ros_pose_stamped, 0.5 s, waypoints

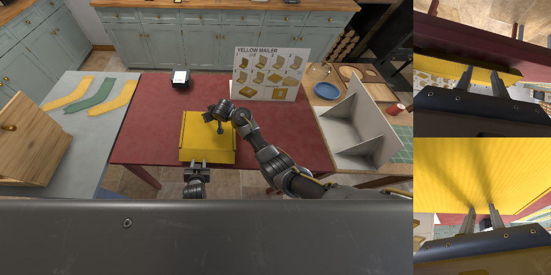R 625 -10 103, 51 28 -81, -48 88 0, 30. L 384 39 50, 82 -2 -57, 2 100 0, 41. Base. Head 0 60. Camera 116 0 755, 50 0 -87, 0 -100 0
right_pose: {position: {x: 0.6252, y: -0.0103, z: 0.1030}, orientation: {x: -0.237, y: 0.923, z: 0.075, w: 0.295}}
right_gripper: {position: 0.0304}
left_pose: {position: {x: 0.3841, y: 0.0386, z: 0.0496}, orientation: {x: 0.009, y: 0.886, z: -0.005, w: 0.463}}
left_gripper: {position: 0.0406}
base: {forward: 0.0000, left: 0.0000, turn_left: 0.000}
head: {pan: 0.000, tilt: 1.048}

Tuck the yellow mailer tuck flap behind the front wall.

right_pose: {position: {x: 0.6273, y: -0.0102, z: 0.0885}, orientation: {x: -0.237, y: 0.923, z: 0.076, w: 0.294}}
left_pose: {position: {x: 0.3838, y: 0.0392, z: 0.0468}, orientation: {x: 0.012, y: 0.887, z: -0.006, w: 0.462}}
base: {forward: 0.0001, left: 0.0000, turn_left: 0.000}
head: {pan: 0.002, tilt: 1.048}
